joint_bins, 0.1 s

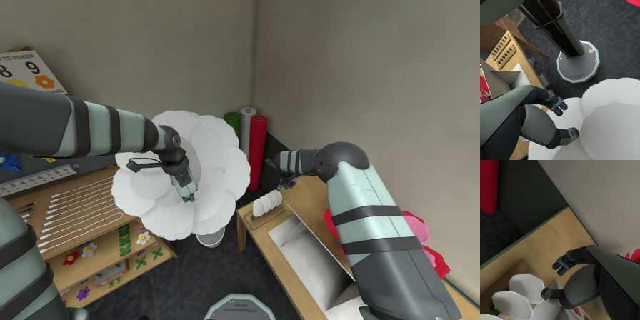R joints 110 -4 14 72 33 -25 47, 589 -185 192, -16 25 -96, 51 -81 -29, 31, tips 12 18 104, 20 61 105, 6 61 105, -8 34 55. L joints 161 0 3 117 -7 -46 -129, 421 194 398, 39 32 -86, 62 60 51, 31, tips 13 -18 104, 20 -61 106, 5 -61 105, -8 -34 55. Torso joints 840. Base. Camera 137 3 826, 71 2 -71, 3 -100 0

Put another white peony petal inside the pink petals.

127 128 128 127 128 128 128 98 128 129 128 128 127 128 128 128 128 128 128 128 128 128 128 128 128 128 128 99 128 128 128 128 128 128 128 128 128 128 128 128 128 128 128 128
